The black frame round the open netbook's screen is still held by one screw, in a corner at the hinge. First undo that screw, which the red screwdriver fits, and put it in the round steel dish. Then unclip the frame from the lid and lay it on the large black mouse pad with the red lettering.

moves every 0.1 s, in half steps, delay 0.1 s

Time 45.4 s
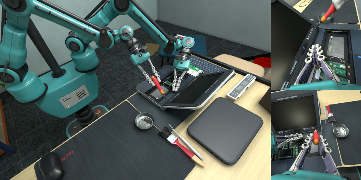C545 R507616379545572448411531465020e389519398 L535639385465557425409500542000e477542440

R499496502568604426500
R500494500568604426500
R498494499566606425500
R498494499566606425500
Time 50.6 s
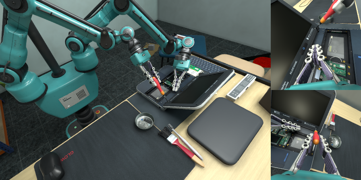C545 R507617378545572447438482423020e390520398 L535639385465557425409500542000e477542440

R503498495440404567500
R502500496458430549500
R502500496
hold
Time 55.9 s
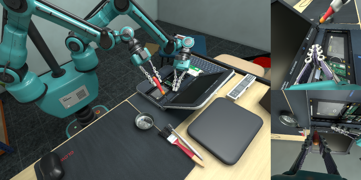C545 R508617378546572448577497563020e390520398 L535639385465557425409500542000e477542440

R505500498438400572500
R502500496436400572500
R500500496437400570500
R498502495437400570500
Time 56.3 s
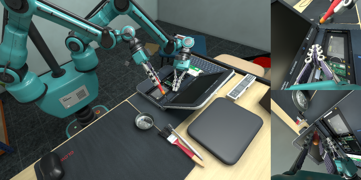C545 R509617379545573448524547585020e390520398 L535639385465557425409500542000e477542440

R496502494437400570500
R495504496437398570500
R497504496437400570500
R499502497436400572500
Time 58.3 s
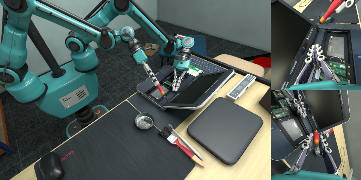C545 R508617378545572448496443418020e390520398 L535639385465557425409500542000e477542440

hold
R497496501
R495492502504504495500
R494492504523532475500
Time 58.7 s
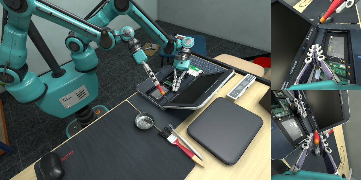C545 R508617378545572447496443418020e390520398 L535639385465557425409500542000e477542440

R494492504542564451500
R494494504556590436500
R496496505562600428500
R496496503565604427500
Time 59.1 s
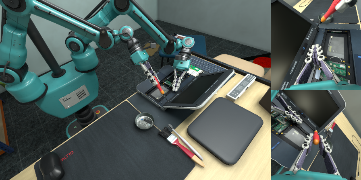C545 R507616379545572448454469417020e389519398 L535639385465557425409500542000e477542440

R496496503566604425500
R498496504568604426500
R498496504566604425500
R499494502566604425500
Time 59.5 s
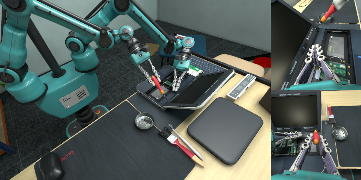C545 R507616379545572448413525458020e389519398 L535639385465557425409500542000e477542440

R499494502566604425500
R497494501568604426500
R497494501568604426500
R498494499568606426500
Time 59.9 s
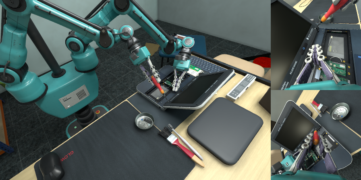C545 R507616379545572448428564526020e389519398 L535639385465557425409500542000e477542440

R500494500566606425500
R501494498566606425500
R500494500566604425500
R498494499566604425500
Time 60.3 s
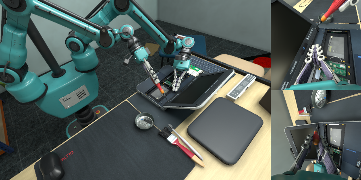C545 R507615379545572448490562578020e389519398 L535639385465557425409500542000e477542440

R496496498566604425500
R497496496566604425500
R497496496569604424500
R497494496569604424500
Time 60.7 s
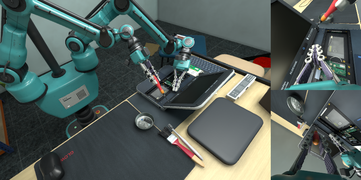C545 R507615379545572448559520578020e389519398 L535639385465557425409500542000e477542440

R496496498568606426500
R496496498566606425500
R496496498562600429500
R496496498544572448500
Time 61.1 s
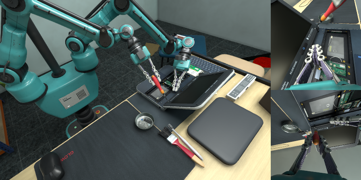C545 R507615378545572448589464528020e388519398 L535639385465557425409500542000e477542440

hold
hold
R497496501504504495500
hold
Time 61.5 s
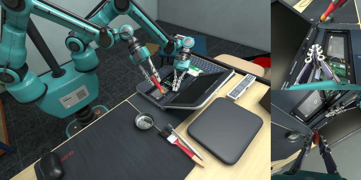C545 R507615378545572447585447500020e388519398 L535639385465557425409500542000e477542440

hold
R498496499500500500500
R501502498
R504510495
R506512496496496503500
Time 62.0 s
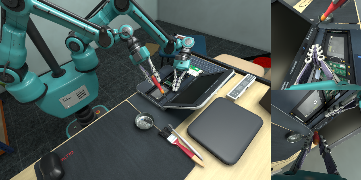C545 R507615378546572448584446500020e388519398 L535639385465557425409500542000e477542440

R505508498492490507500
R503500499490482513500
R504498497488478516500
R502498496486476516500
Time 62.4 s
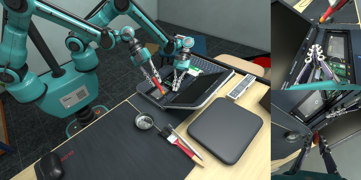C545 R508616378545572447586450505020e390520398 L535639385465557425409500542000e477542440

R498498495486476516500
R497500496477462525500
R496502498463440542500
R497504501447420557500
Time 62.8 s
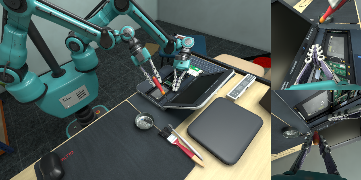C545 R508616378545572448589460522020e390520397 L535639385465557425409500542000e477542440

R500504504440408567500
R503502504438402571500
R505500503438400572500
R504498502438400572500
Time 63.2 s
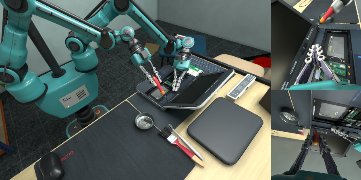C545 R508617378545572447573504568020e390520398 L535639385465557425409500542000e477542440

R503498499438400571500
R501498498438400571500
R497498496438398571500
R496500498437398570500
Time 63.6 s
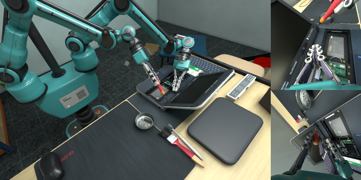C545 R508617378544572447515552584020e390520398 L535639385465557425409500542000e477542440

R496502498437398570500
R496502500437400570500
R497502501438400571500
R497502501438400571500
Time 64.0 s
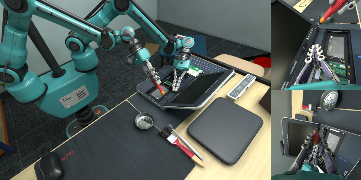C545 R508617378545572448448569550020e390520398 L535639385465557425409500542000e477542440

R500500500438400571500
R498500499438400572500
R499500497438400572500
R497500496438400571500
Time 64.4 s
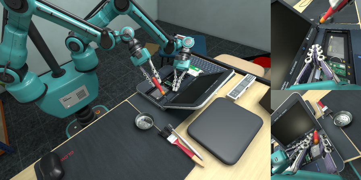C545 R508617378545572447412546487020e390520398 L535639385465557425409500542000e477542440

R497500496438400571500
R497500496438400571500
R499498497438400572500
R499498497438402572500
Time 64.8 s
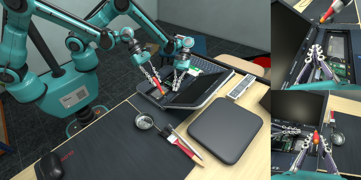C545 R508617378546572448428496431020e390520398 L535639385465557425409500542000e477542440

R499498497438402572500
R499498497448418560500
R499498497467446538500
hold
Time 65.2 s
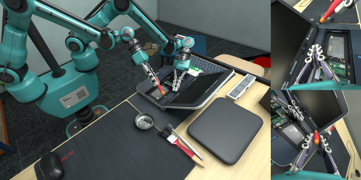C545 R508617378545572448483449416020e390520398 L535639385465557425409500542000e477542440

R499500497
hold
hold
R497496501
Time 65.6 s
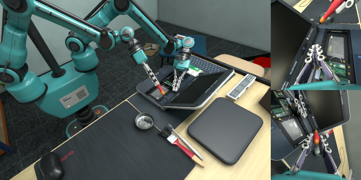C545 R508617378546572448497443418020e390520398 L535639385465557425409500542000e477542440

R495492502504506495500
R494492504522534477500
R494492504542566453500
R494494504556590436500
R496496503562600428500
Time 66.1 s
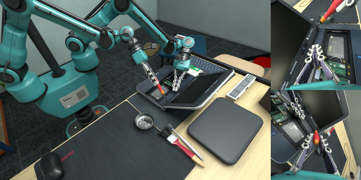C545 R507616378545572448478453415020e389519398 L535639385465557425409500542000e477542440

R496496503565602427500
R496496503566604425500
R498496504566604425500
R498496504566604425500
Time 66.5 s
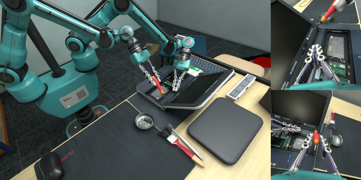C545 R507616379545572448423503437020e389519398 L535639385465557425409500542000e477542440

R499496502566604425500
R499494502568604426500
R497494501568604426500
R497494501568606426500
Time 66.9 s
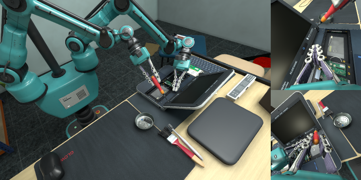C545 R507616379545572448415553499020e389519398 L535639385465557425409500542000e477542440

R498494499566606425500
R500494500566606425500
R500494500566604425500
R498494499566604425500
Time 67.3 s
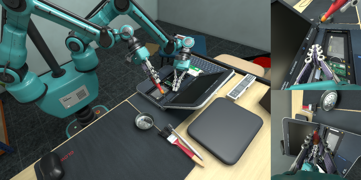C545 R507616379545572448455569557020e389519398 L535639385465557425409500542000e477542440

R499494497566604425500
R499494497566606425500
R499496497566606425500
R496496498567604423500
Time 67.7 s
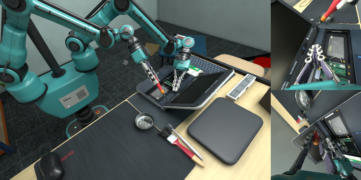C545 R507615379545572448535540585020e389519398 L535639385465557425409500542000e477542440

R496496498567604423500
R495496497569604424500
R495496496568604426500
R497496496564600428500
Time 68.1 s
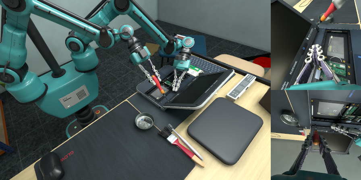C545 R507615379546572448584484552020e389519398 L535639385465557425409500542000e477542440

R496496498546572449500
hold
hold
hold
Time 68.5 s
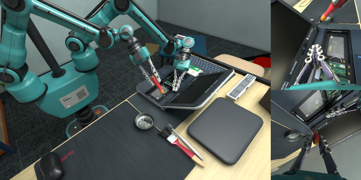C545 R507615378545572448585448502020e388519398 L535639385465557425409500542000e477542440

hold
hold
R504504497
R506510496
R508510497496494505500
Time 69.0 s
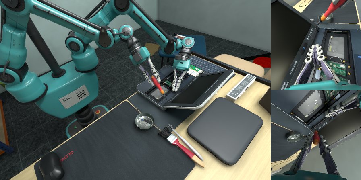C545 R507615378545572448585447500020e389519398 L535639385465557425409500542000e477542440

R505504498491486509500
R504500497487480514500
R504498497487478514500
R501498494486478516500
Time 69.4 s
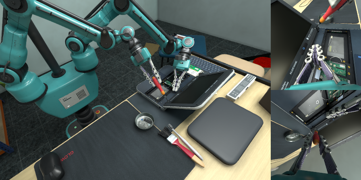C545 R508616378545572447587451507020e390520398 L535639385465557425409500542000e477542440

R499500493483472517500
R495502496470452532500
R496504498455430550500
R499504502444412562500
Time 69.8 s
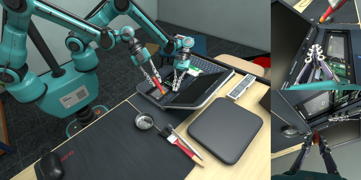C545 R508616378546572448589463526020e390520397 L535639385465557425409500542000e477542440

R503504504439406569500
R505502503438402572500
R505500503438400572500
R504500500438400572500
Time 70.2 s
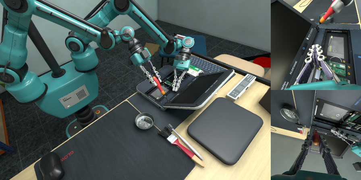C545 R508617378545572447568511573020e390520398 L535639385465557425409500542000e477542440

R502498496438400571500
R500500496438398571500
R497500496438398571500
R496502498437398570500
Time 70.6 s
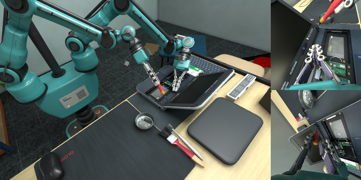C545 R508617378544573448507556583020e390520398 L535639385465557425409500542000e477542440

R496504498437400570500
R497504501437400570500
R498502499436400572500
R498502499438400572500
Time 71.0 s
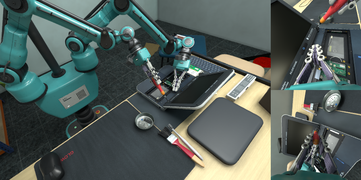C545 R508617378545572448442569544020e390520398 L535639385465557425409500542000e477542440

R499500497438400572500
R499500497438400572500
R497500496438400572500
R497500496438400572500
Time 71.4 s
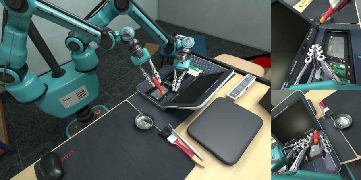C545 R508617378545572447411541479020e390520398 L535639385465557425409500542000e477542440

R498500495438400571500
R498500495438400572500
R500500496438400572500
R500500496438400572500
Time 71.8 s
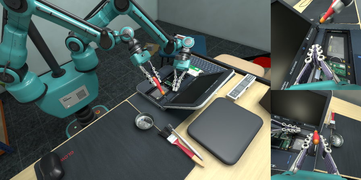C545 R508617378546572448433490427020e390520398 L535639385465557425409500542000e477542440

R500500496440406567500
R500500496458432549500
R500500496477462527500
hold
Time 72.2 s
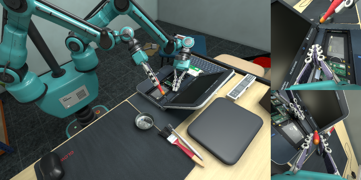C545 R508617378546572448487447416020e390520398 L535639385465557425409500542000e477542440

hold
R499500497499498502500
hold
hold
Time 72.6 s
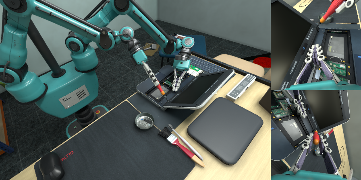C545 R508617378546572448496443418020e390520398 L535639385465557425409500542000e477542440

R496496500
R495492502504506497500
R494492504522534477500
R494492504542566453500
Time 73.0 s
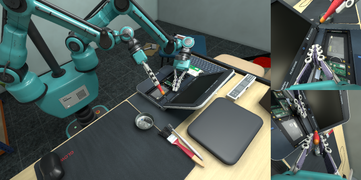C545 R508617378546572448495444418020e389520398 L535639385465557425409500542000e477542440

R494494504556590436500
R496496503562600428500
R496496503565602427500
R496496503566604425500
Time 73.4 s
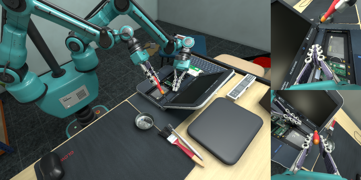C545 R507616378545572448446476419020e389519398 L535639385465557425409500542000e477542440

R496496503566604425500
R498496504566604425500
R499496502566604425500
R499494502566604425500
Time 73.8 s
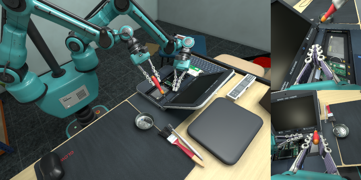C545 R507616379545572448411531466020e389519398 L535639385465557425409500542000e477542440

R499494502568606426500
R499494502568606426500
R498494499568604426500
R498494499566604425500
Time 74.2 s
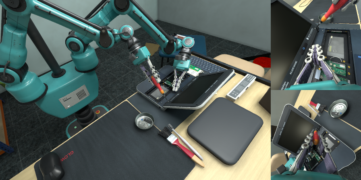C545 R507616379545572448434566535020e389519398 L535639385465557425409500542000e477542440

R498494499566604425500
R498494499566606425500
R498494499566606425500
R499494497566606425500
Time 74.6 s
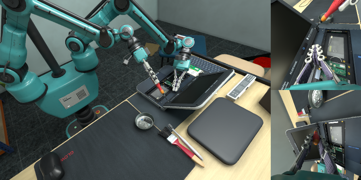C545 R507615379545572448500559581020e389519398 L535639385465557425409500542000e477542440

R499496497566604425500
R497496496567604423500
R496496498567604423500
R496496498568604426500
